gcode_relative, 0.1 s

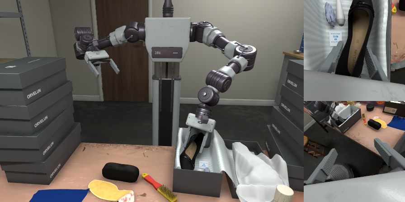R 403 -288 1061, 57 60 -56, 74 -67 2, 104. L 653 118 806, 42 -27 -87, -37 -92 11, 57. Camera 1405 10 1298, -93 -7 -35, -8 100 0

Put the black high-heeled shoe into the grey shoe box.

T2 G91 G1 X-0.1 Y0.1 Z-0.5 A0.1 B0.1 C0.0 S72.9
